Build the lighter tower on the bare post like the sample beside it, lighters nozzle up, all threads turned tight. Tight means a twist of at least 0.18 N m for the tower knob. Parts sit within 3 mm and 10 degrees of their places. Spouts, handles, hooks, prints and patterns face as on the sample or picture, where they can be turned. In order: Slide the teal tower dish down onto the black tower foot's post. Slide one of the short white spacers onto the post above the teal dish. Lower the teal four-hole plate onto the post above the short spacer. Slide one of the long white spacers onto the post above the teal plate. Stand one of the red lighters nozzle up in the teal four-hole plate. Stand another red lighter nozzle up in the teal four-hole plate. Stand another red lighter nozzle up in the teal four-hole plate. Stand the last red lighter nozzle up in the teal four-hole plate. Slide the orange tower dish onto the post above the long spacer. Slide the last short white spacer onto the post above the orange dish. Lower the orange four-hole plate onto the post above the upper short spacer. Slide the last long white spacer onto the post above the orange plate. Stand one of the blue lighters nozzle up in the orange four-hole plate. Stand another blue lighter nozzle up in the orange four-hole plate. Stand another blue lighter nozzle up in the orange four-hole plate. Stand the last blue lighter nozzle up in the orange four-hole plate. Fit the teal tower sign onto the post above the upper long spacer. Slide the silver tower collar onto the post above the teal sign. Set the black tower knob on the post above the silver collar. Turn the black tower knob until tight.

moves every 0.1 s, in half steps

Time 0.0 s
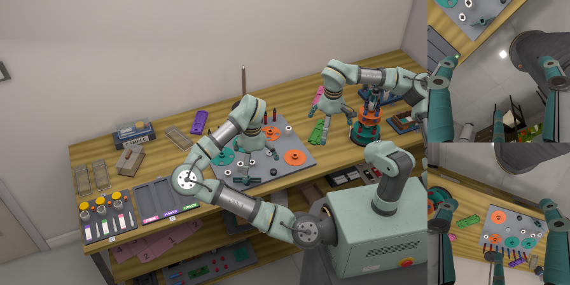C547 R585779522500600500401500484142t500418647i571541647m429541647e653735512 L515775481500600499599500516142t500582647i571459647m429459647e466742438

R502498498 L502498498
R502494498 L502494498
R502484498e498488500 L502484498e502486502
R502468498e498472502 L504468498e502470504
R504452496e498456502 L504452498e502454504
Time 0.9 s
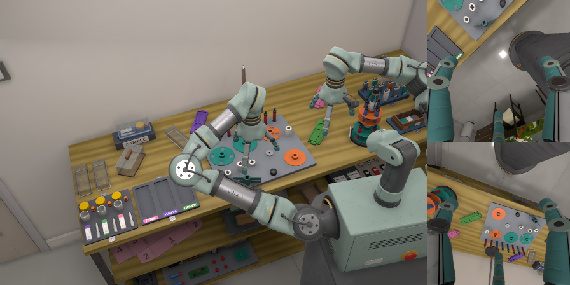C547 R585766522500600500401500484142t500418647i571541647m429541647e653722511 L515762481500600500599500516142t500582647i571459647m429459647e467729438

R502450498e496452502 L502450498e502452504
R502450498e498454502 L502450498e500452504
R502448498e498452502 L502448498e500450502
R502446498e498450502 L504446498e502448502
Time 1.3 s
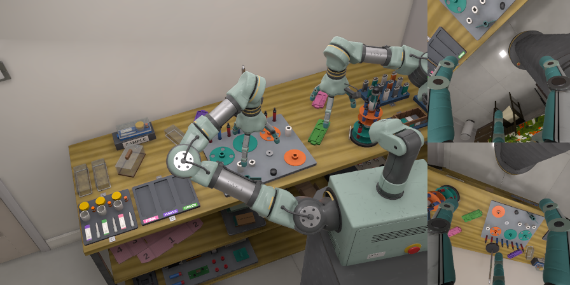C547 R585757522500600500401500484142t500418647i571541647m429541647e653713511 L515753481500600499599500516142t500582647i571459647m429459647e466720438

R504446496e498450500 L504446496e502448502
R504450496e498454502 L504448496e502452504
R504456498e498458504 L502454498e500456504
R502464498e498464506 L502464498e498462504
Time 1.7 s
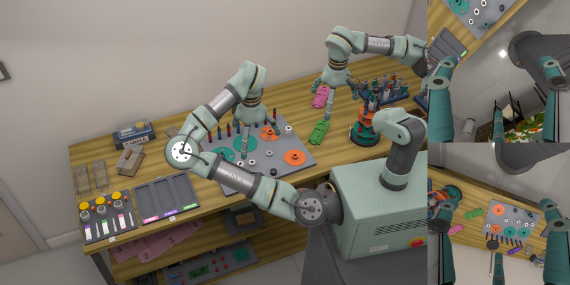C547 R585748522500600500401500484142t500418647i571541647m429541647e653704511 L515744481500600499599500516142t500582647i571459647m429459647e467711438

R502478498e498480506 L502478498
Re498492504
hold
hold
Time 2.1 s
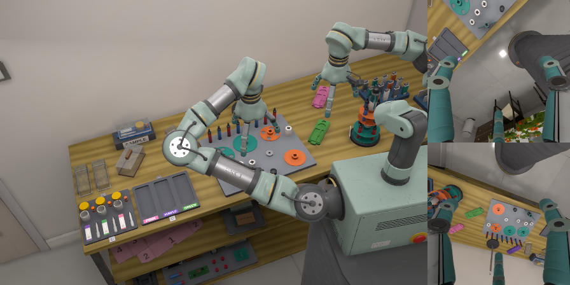C547 R585745522500600500401500484142t500418647i571541647m429541647e653701512 L515742481500600499599500516142t500582647i571459647m429459647e466708438

hold
B501500501
B503501507
B507502518
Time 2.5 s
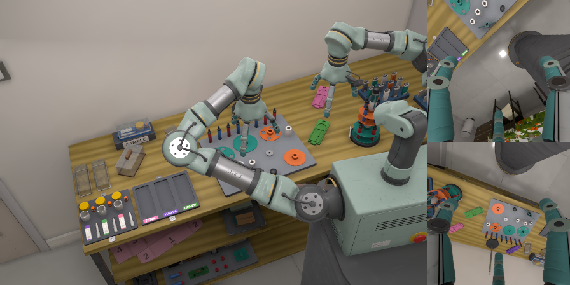C547 R585745522500600500401500484142t500418647i571541647m429541647e653701513 L514741481500600499599500517142t500582647i571459647m429459647e466708437

B512503531
B518503543
B522505553
B525506561
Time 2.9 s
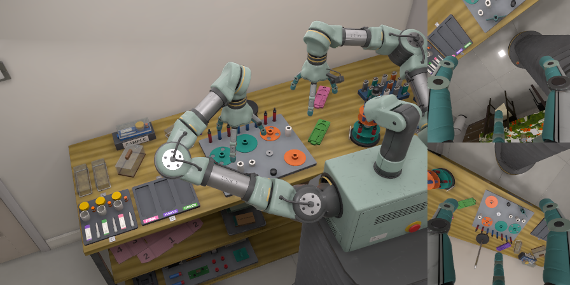C547 R566745526500600500405500470142t500418647i571541647m429541647e638701524 L502741476500600499595500530142t500582647i571459647m429459647e461708428

B528507568
B531507574
B532508579
B533509582
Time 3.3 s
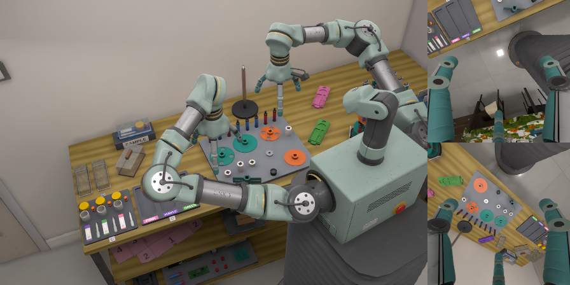C547 R536745527500600500413500450142t500418647i571541647m429541647e608701540 L485742465500600499587500550142t500582647i571459647m429459647e455708409

B533509582
B533509581
B531508578
B530508573
